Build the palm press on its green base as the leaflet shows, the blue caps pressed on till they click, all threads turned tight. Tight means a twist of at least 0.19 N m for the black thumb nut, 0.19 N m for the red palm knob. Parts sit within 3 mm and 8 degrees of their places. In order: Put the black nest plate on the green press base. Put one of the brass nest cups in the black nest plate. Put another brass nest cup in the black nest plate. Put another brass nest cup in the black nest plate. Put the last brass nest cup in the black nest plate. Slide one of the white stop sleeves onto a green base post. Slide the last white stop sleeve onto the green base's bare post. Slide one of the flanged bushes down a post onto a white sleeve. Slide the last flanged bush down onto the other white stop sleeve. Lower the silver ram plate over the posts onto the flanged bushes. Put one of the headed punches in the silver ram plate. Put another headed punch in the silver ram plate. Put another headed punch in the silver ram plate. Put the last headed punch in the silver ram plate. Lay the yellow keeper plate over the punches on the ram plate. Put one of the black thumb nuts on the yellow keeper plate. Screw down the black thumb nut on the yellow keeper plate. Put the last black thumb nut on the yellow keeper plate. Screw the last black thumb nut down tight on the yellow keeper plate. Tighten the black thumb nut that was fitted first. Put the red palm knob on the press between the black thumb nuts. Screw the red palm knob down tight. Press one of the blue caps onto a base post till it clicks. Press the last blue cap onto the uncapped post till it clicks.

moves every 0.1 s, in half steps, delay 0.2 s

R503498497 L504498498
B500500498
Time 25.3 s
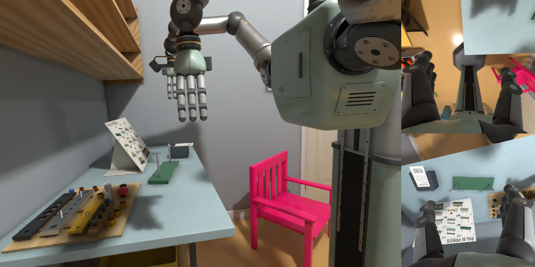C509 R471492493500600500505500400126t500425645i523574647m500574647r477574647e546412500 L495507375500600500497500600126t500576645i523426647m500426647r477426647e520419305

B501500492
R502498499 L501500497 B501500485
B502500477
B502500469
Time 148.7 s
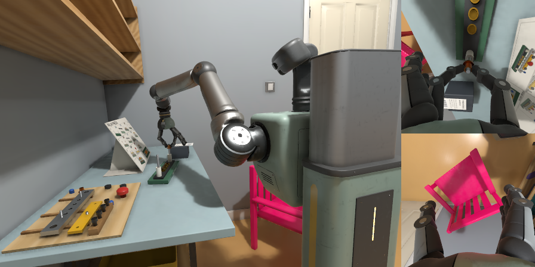C509 R656552544500600500404500472126t500425645i523574647m500574647r477574647e681472473 L454557513505600500400505507011t500515645i523414641m500486646r477413641e506474458

L500522498e507520521
L500514498e503512512
Le499506504
hold
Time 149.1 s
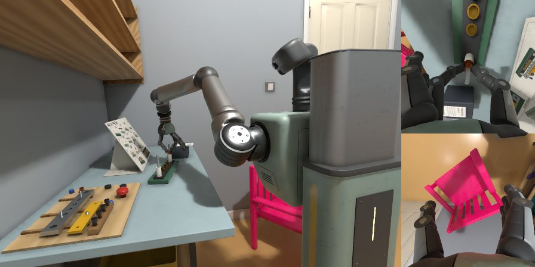C509 R656552544500600500404500472126t500425645i523574647m500574647r477574647e681472473 L454562513505600500400505507011t500515645i523414641m500486646r477413641e508477462

hold
hold
L500500498500502500500m500504499
L500500498500504500500t500499500m500501500
Lt500501500m500499500
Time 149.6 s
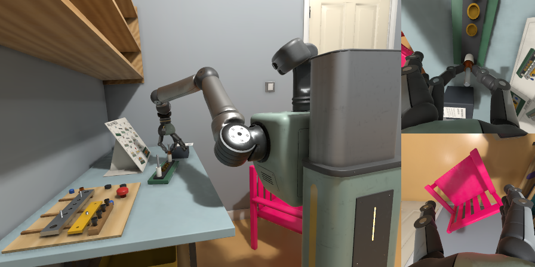C509 R656551544500600500404500472126t500425645i523574647m500574647r477574647e681472473 L454563513505600500400505507011t500515645i523414641m500486647r477413641e508478462

hold
Lt500501500
Lt500502500m500499500
Lt500504500m500497500
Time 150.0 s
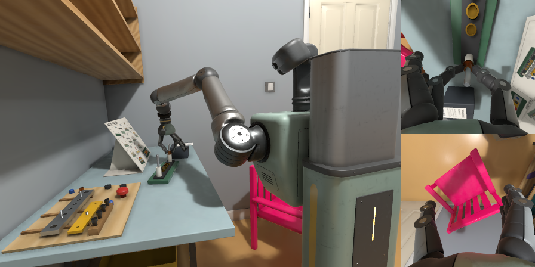C509 R656552544500600500404500472126t500425645i523574647m500574647r477574647e681472473 L454563513505600500400505508014t500517645i523414641m500485647r477413641e508478462

Lt500505500i500495497m500495500r500495497
Li500490494r500490493
Li500489493r500489492
L500486498500498500500i500490492r500491493
L500468498i500492494r500493494
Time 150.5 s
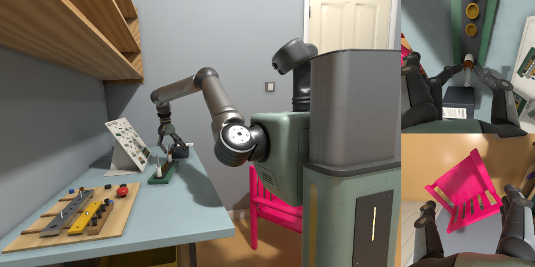C509 R656552544500600500404500472126t500425645i523574647m500574647r477574647e681472473 L454563513505600500400505508023t500521645i523406636m500480647r477405636e508478462

L499452496500498500500r500495496
L501448494i500496497
L492454483500496500500
L480472465500492500500
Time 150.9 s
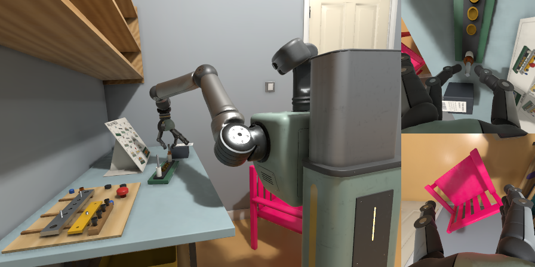C509 R656551544500600500404500472126t500425645i523574647m500574647r477574647e681472473 L454554512504600500400504507024t500522645i523398630m500480647r477398629e506474458

L469488443500488500500
L462498426500484500500
L453506414500480500500
L450512408500478500500
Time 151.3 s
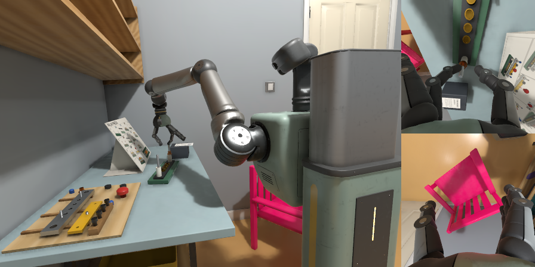C509 R656552544500600500404500472126t500425645i523574647m500574647r477574647e681472473 L448550502504600500400504498024t500522645i523397629m500480647r477398629e506470455

L446516409500478500500
L442518410500478500500
L438520411500478498500
L433522416500478500500
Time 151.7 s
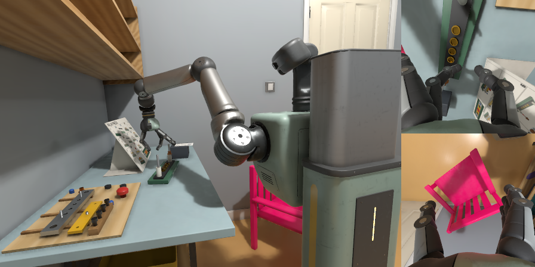C509 R656551544500600500404500472126t500425645i523574647m500574647r477574647e681472473 L436554482505600501402505482024t500522645i523397629m500480647r477398629e503469452

L430524421500480500500
L429522425498480500500
L423524426498478500500
L420524431500478500500
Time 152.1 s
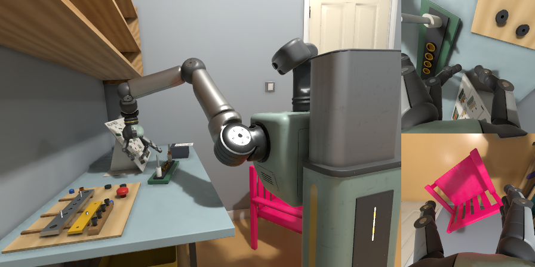C509 R656551544500600500404500472126t500425645i523574647m500574647r477574647e681472473 L420559465505600502406506466024t500522645i523397629m500480647r477398629e491471448

L417524436500478500500
L416524440500480502500
L415524447500480502500
L418522450500480500500
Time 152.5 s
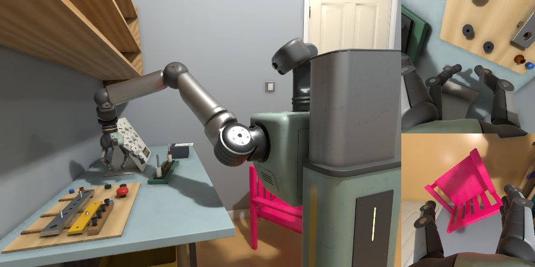C509 R656551544500600500404500472126t500425645i523574647m500574647r477574647e681472473 L402564451505600503413506451024t500522645i523397629m500480647r477398629e474476439

L423520457500482500500
L430518462500484502500
L442514469500486502500
L456510475500488502500
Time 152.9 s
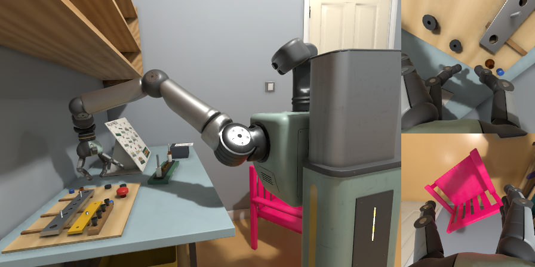C509 R656551544500600500404500472126t500425645i523574647m500574647r477574647e681472473 L385569442505600504421506440024t500522645i523397629m500480647r477398629e459484427

L467504480500492502500
L477502487500494502500
L488500492
hold
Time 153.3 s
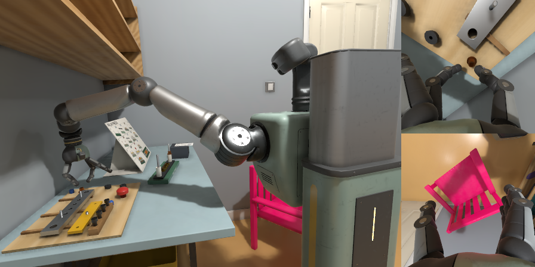C509 R656551544500600500404500472126t500425645i523574647m500574647r477574647e681472473 L376571438505600504425506434024t500522645i523397629m500480647r477398629e453490420

L502496500500500500500
hold
hold
hold
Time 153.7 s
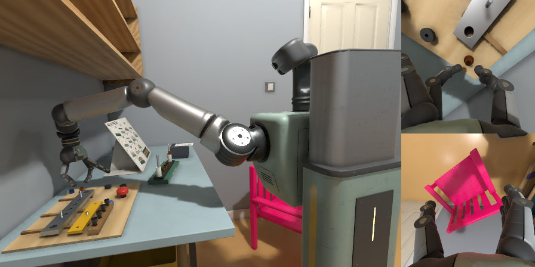C509 R656551544500600500404500472126t500425645i523574647m500574647r477574647e681472473 L376571437505600504425506434024t500522645i523397629m500480647r477398629e452490419

hold
L504498499
L504496501
hold
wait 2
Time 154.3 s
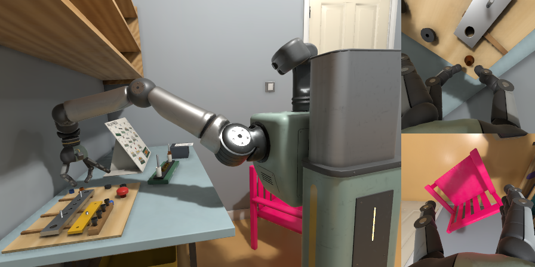C509 R656551544500600500404500472126t500425645i523574647m500574647r477574647e681472473 L376571438505600504425506434024t500522645i523397629m500480647r477398629e452490419

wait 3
L503508497
L503518497
L503522497
L502522498
L502516498
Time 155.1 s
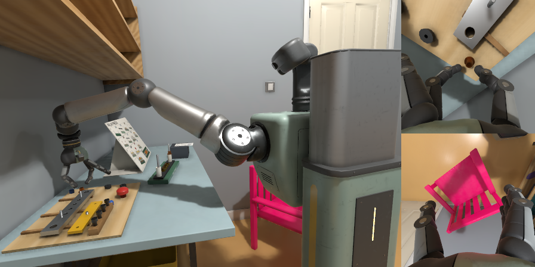C509 R656551544500600500404500472126t500425645i523574647m500574647r477574647e681472473 L376574438505600504425506434024t500522645i523397629m500480647r477398629e452491420

L502510500
hold
hold
hold
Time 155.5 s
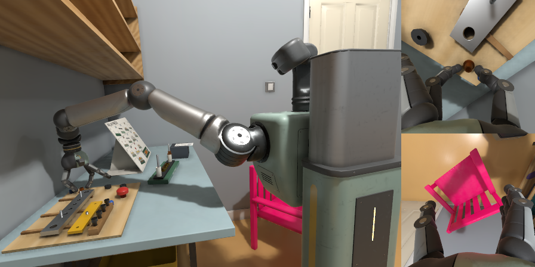C509 R656551544500600500404500472126t500425645i523574647m500574647r477574647e681472473 L376577438505600504425506434024t500522645i523397629m500480647r477398629e452492421

Lt500496500m500504500
Lt500494500m500506500
hold
Lt500494500m500506500
Lt500497499m500504499
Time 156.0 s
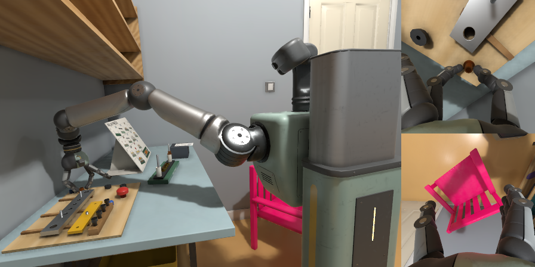C509 R656551544500600500404500472126t500425645i523574647m500574647r477574647e681472473 L376577438505600504425506434016t500517645i523397629m500484647r477398629e452492421

Lt500495498i500503503m500508497r500503502
Li500505505r500505504
Lt500495498i500507506m500508497r500506505
Lr500506505
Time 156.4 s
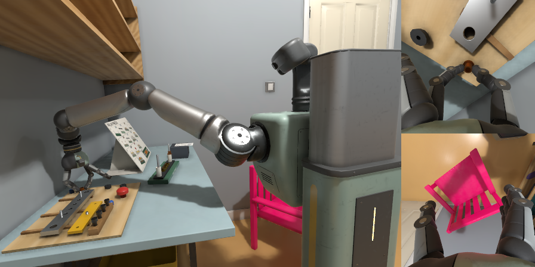C509 R656551544500600500404500472126t500425645i523574647m500574647r477574647e681472473 L376577438505600504425506434011t500515645i523399631m500487647r477401632e452492421

Li500504503r500506505
Lr500506504
L506492499500502500500
L513480501
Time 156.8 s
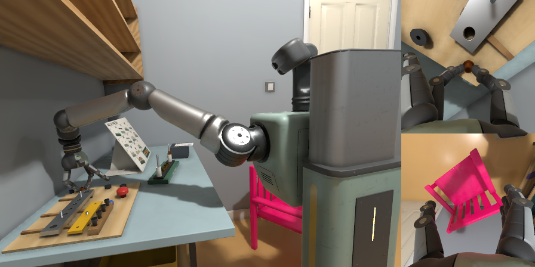C509 R656551544500600500404500472126t500425645i523574647m500574647r477574647e681472473 L376577438505600504425506434011t500515645i523407637m500487647r477407637e452492421

L526468507500506500500r500503502
L544458513500514500500r500504502
L563454519500520500500
L579450524500522500500
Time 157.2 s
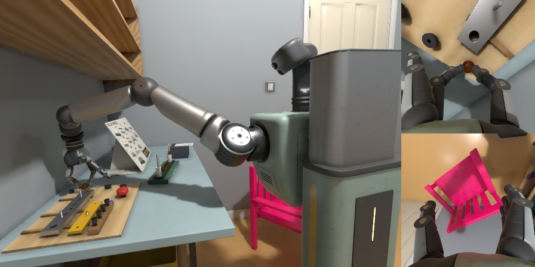C509 R656551544500600500404500472126t500425645i523574647m500574647r477574647e681472473 L381572439505600504421506438011t500515645i523409639m500487647r477411639e456487424

L590450528500526500500
L594452529500528500500
L596456529500530498500
L596458529500530498500
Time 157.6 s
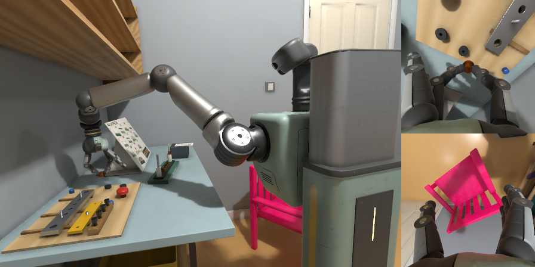C509 R656551544500600500404500472126t500425645i523574647m500574647r477574647e681472473 L400562445505600503411506455011t500515645i523409639m500487647r477414641e473475437

L597460531500530498500
L598460530500530498500
L600464530500530498500e594472519
L598466530500528498500e594472509
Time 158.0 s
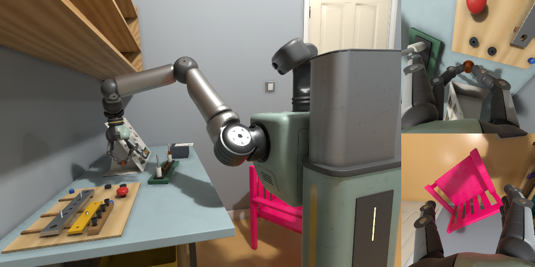C509 R656551544500600500404500472126t500425645i523574647m500574647r477574647e681472473 L424553453505600501402506479011t500515645i523409639m500487647r477414640e493469446

L590470528500526498500
L577476524500524498500
L566484521500520498500e560486493
L552488515500518500500e550484483
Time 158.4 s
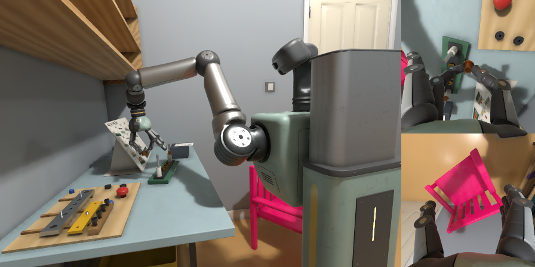C509 R656551544500600500404500472126t500425645i523574647m500574647r477574647e681472473 L441547458506600500400506496011t500515645i523409639m500487647r477414640e512465449

L539490510500514500500e535490492
L528494506500508498500
L517498503502504498500
hold
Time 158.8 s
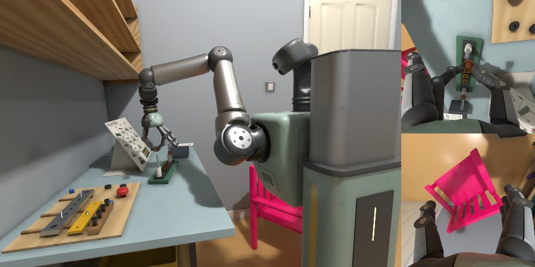C509 R656551544500600500404500472126t500425645i523574647m500574647r477574647e681472473 L450545461506600499400506506011t500515645i523409639m500487647r477414640e521462447

hold
L500500498500500500500
hold
hold
L500498498
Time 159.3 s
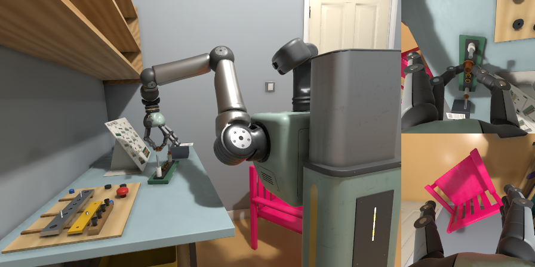C509 R656551544500600500404500472126t500425645i523574647m500574647r477574647e681472473 L451546461506600500400506507011t500515645i523409639m500487647r477414640e522462447

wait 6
L497500497
hold
hold
hold
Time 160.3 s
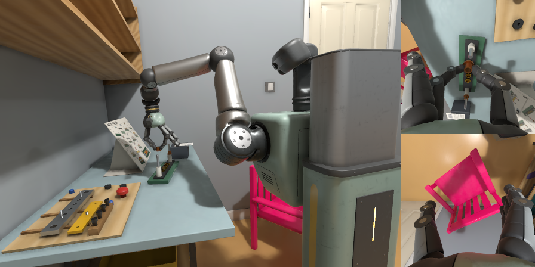C509 R656551544500600500404500472126t500425645i523574647m500574647r477574647e681472473 L451546461506600500400506507011t500515645i523409639m500487647r477414640e521462447

L499500496
L496502493
L496504489
L497506486
L497504486
L497504488
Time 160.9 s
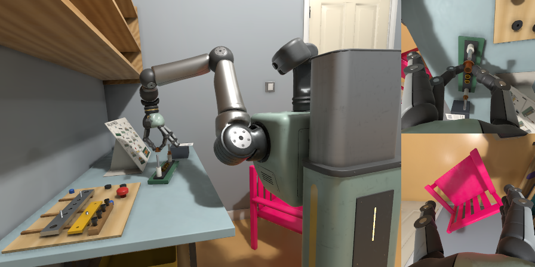C509 R656551544500600500404500472126t500425645i523574647m500574647r477574647e681472473 L450546460506600500400506507011t500515645i523409639m500487647r477414640e521462447

L498506490
L498506492
L497504495
L497504497
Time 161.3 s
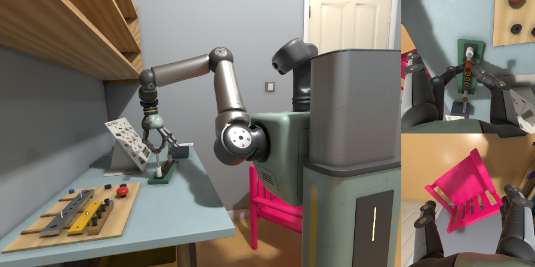C509 R656551544500600500404500472126t500425645i523574647m500574647r477574647e681472473 L450548458506600500400506507011t500515645i523409639m500487647r477414640e521463448

L500506498
hold
L500504498
L500506498
